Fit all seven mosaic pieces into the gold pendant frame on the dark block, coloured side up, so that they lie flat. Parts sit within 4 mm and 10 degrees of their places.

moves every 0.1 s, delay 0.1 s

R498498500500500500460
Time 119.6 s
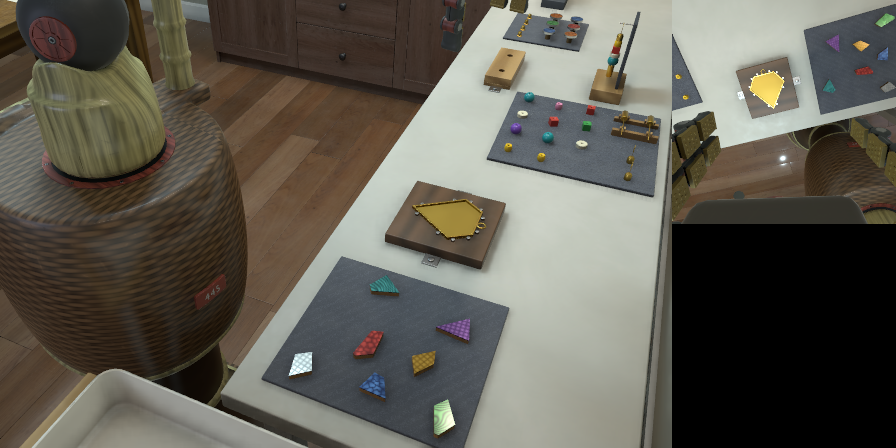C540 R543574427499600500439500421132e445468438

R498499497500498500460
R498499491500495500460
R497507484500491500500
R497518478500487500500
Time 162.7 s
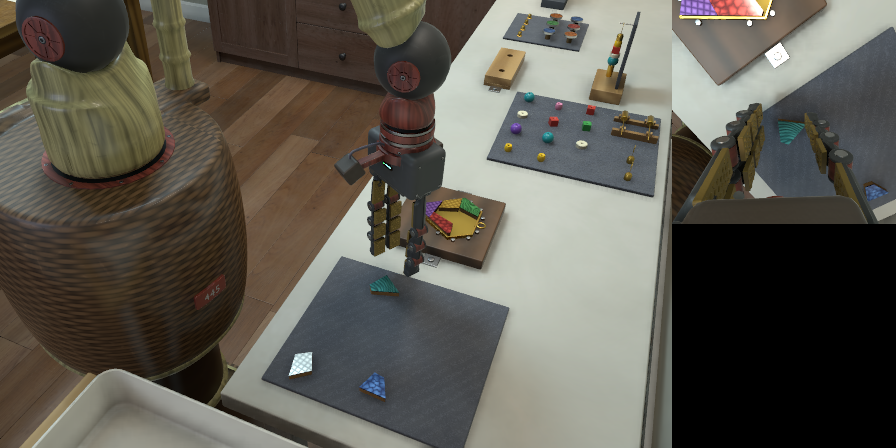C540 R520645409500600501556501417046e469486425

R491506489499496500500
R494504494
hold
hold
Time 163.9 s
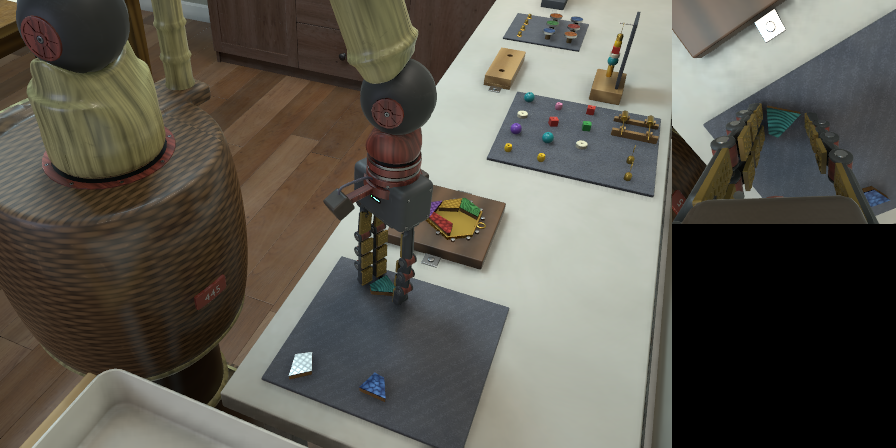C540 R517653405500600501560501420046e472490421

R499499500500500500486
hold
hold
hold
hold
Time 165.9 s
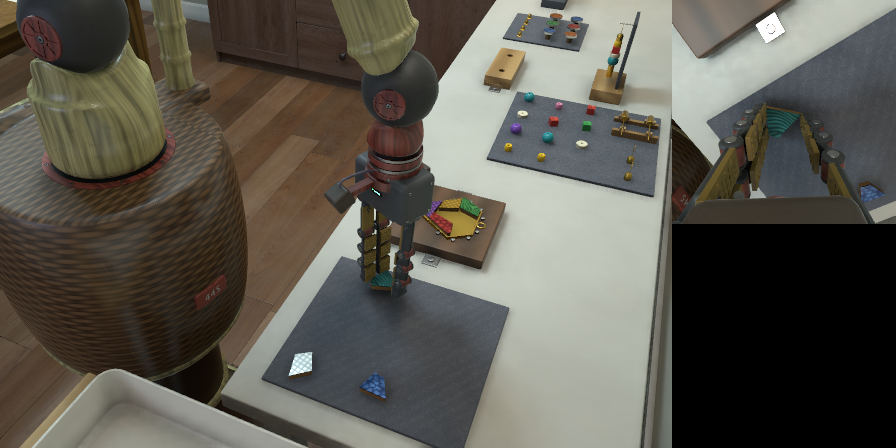C540 R518649405499600501559501419036e471488422

R519486528500517500500
R526488536501522500500
R532491543501526500500
R534493547501528499500
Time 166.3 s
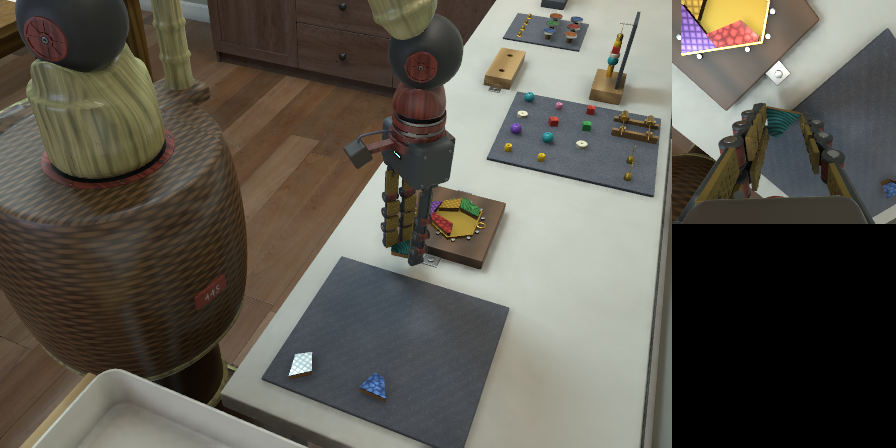C540 R525645415499600500541500409036e471487428

R532497545501527499500
R528499539501524499500
R521502529501518499500
R515503521501513499500
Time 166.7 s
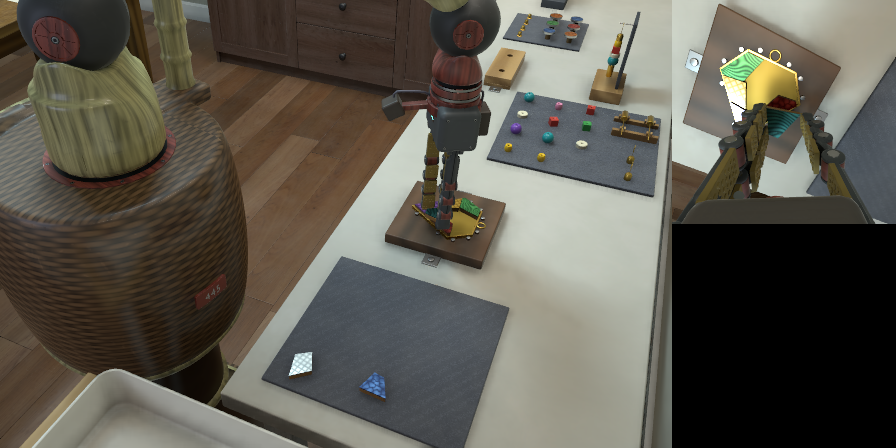C540 R539644433499600500505500400036e478489437

R508504512501508500500
R503503506501504500500
R500502502
R499500501
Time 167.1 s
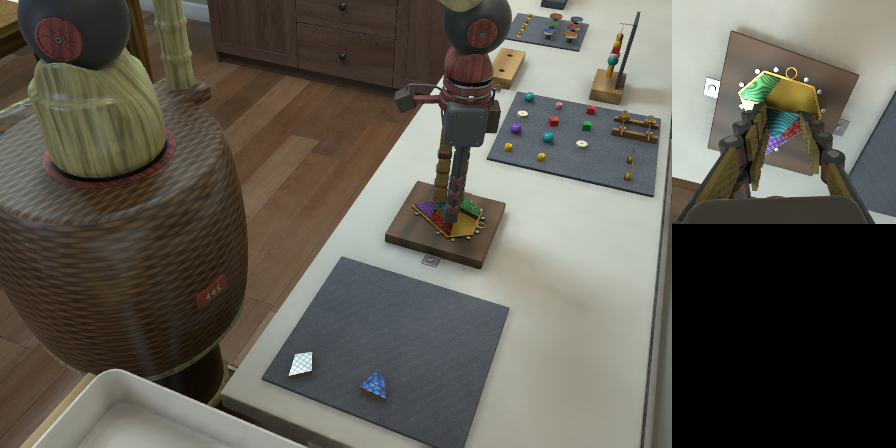C540 R543646439499600500492500400036e482491440

hold
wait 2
R499500499
R499501499
R499502500
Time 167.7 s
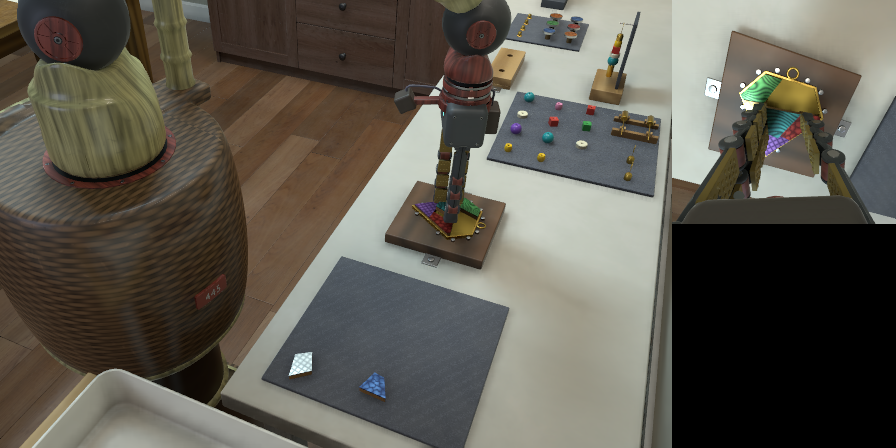C540 R544646439499600501492500400036e482492440

R499502500
R498501500
R498500500
R497499500
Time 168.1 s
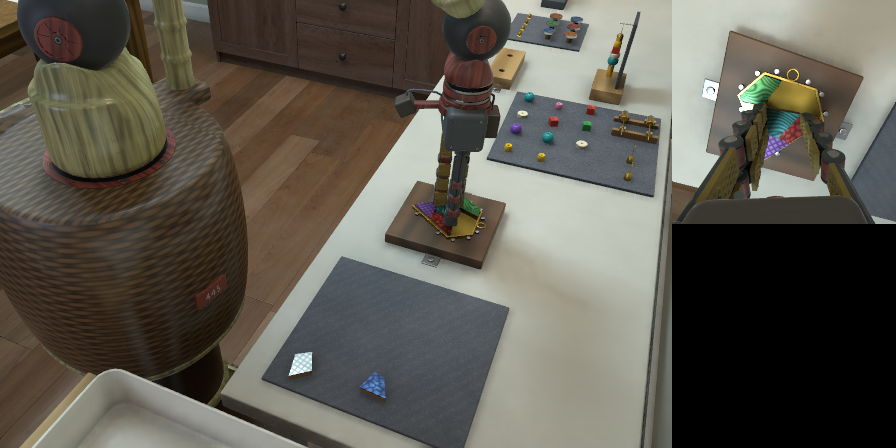C540 R544648439499600501492500400036e483493440

R497499501
hold
hold
hold
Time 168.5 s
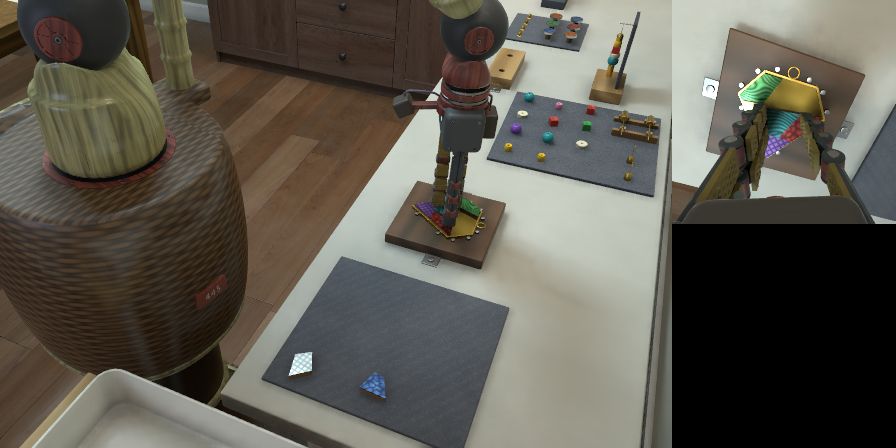C540 R543648439499600501492500400036e483493440

R499498499500501499510
R499498499500501499506
R498498500500500500500
hold
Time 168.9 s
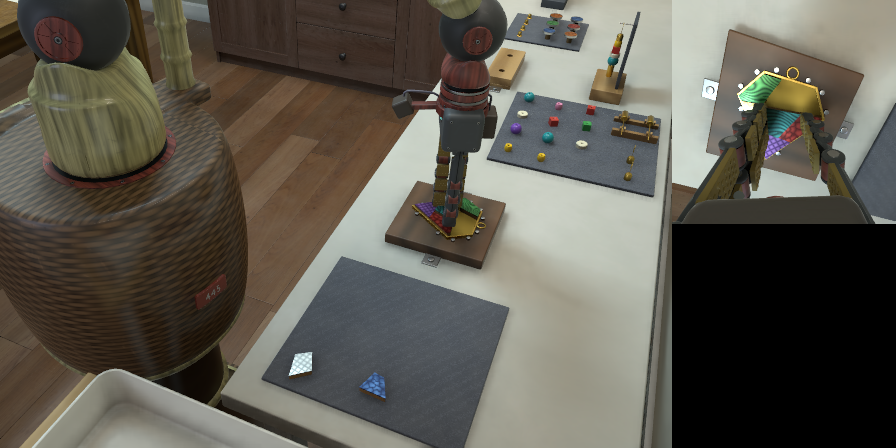C540 R543648439500600500491500400036e483493440

hold
hold
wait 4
R499493500
R498487498
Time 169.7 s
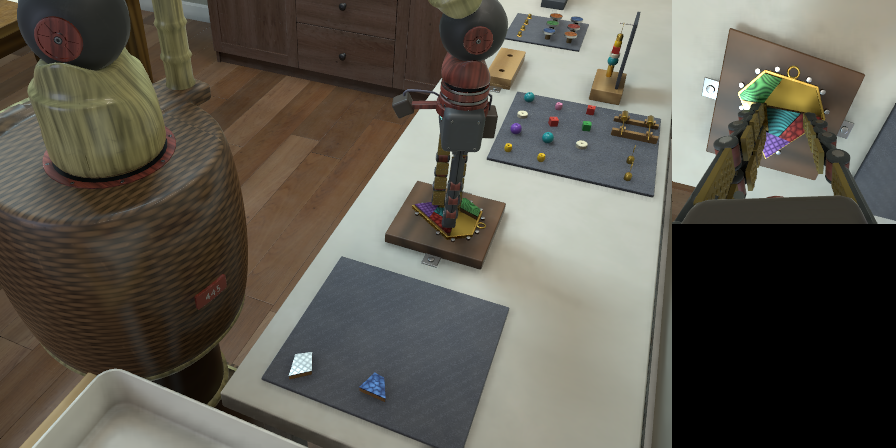C540 R543648439499600500491500400042e483493440

R495485490500497500500
R490489480500493500500
R486492468500489500500
R482494458500486500500
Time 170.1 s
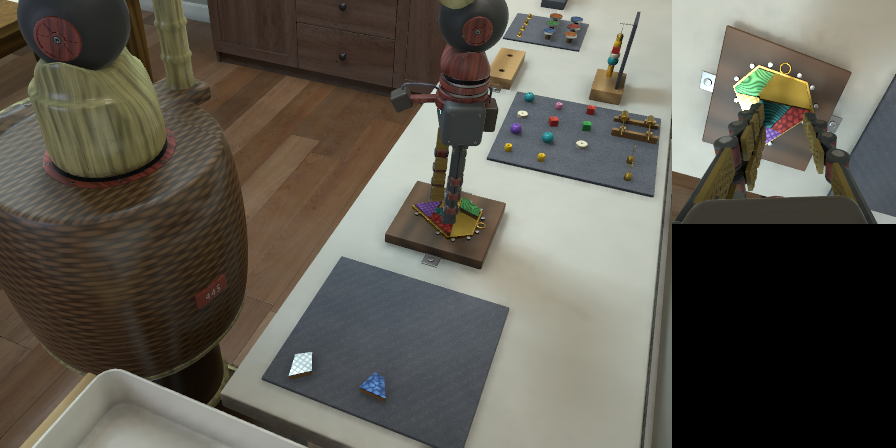C540 R542644436499600501496501400042e479490438

R479496449500483500500
R476497444499481500500
R475498442499481500500
R476499442499481500500
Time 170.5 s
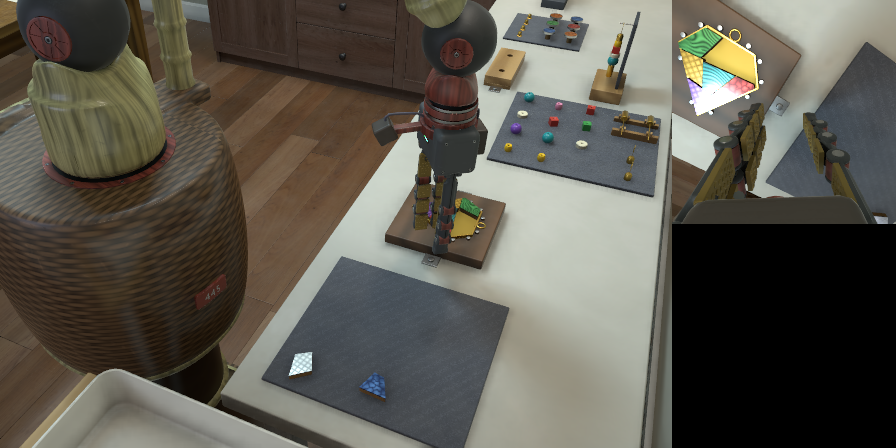C540 R535643419500600502515502401042e474488428

R476501442499480500500
R476502442499480500500
R475503442499480500500
R476503443498481500500
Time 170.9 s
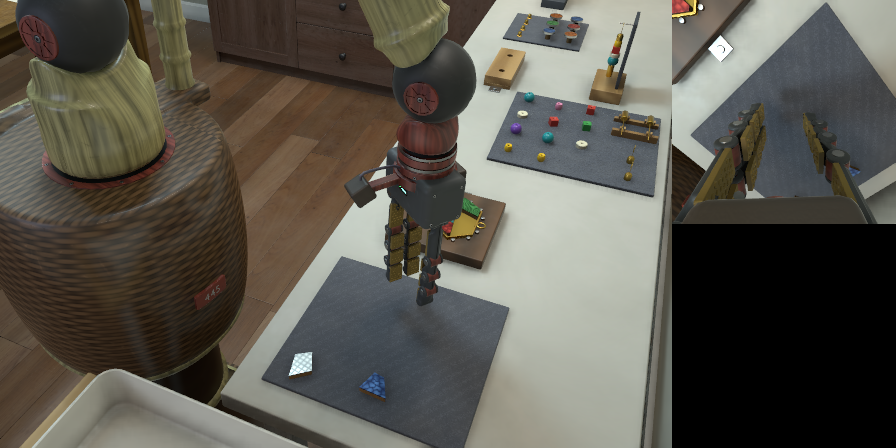C540 R525643395500600502542502409042e469488417

R478505448498483500500
R481505454498485500500
R485505465499488501500
R489505475499491501500
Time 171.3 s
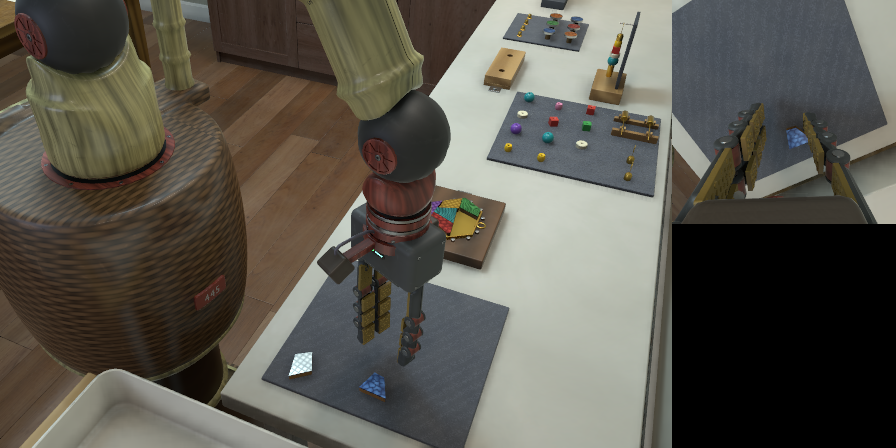C540 R515646371500600502566501425042e467490406

R494504485499495500500
R497503493
R498501497499499500500
hold
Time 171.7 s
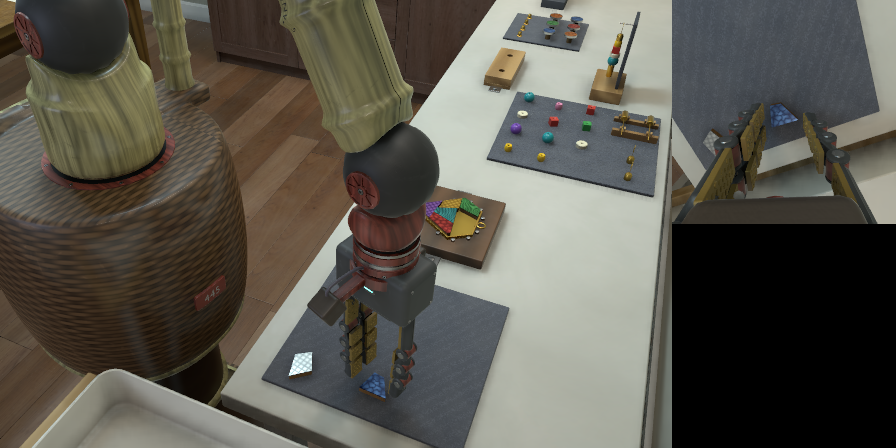C540 R512648364500600502572501431042e466492401

hold
Re506497496
hold
hold
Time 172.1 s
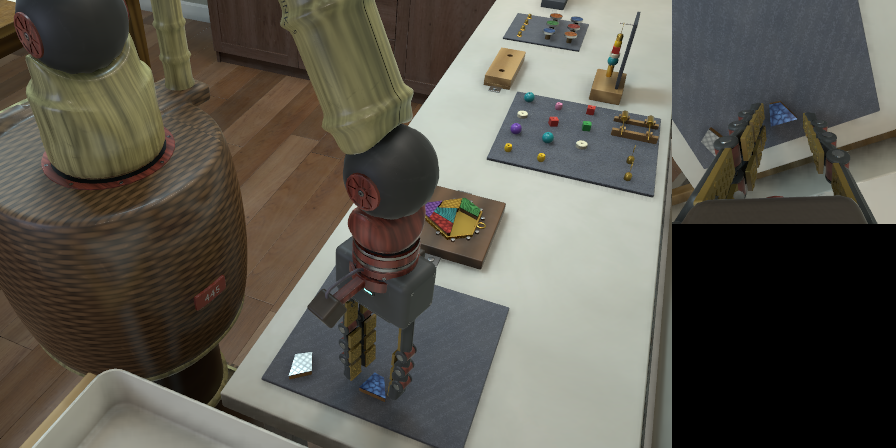C540 R512648363500600501572501431042e467492401

R499505500
R499510501
R499511501
R500506500
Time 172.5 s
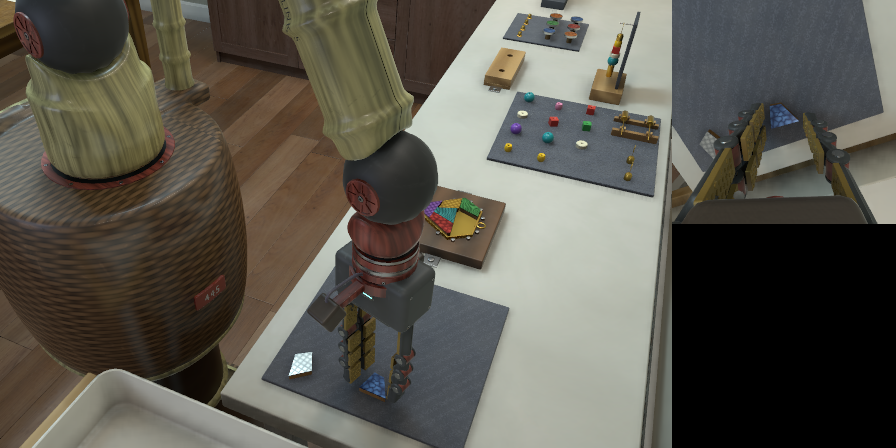C540 R512651364500600501572501431042e468493400

R499503500
R498501500
hold
hold
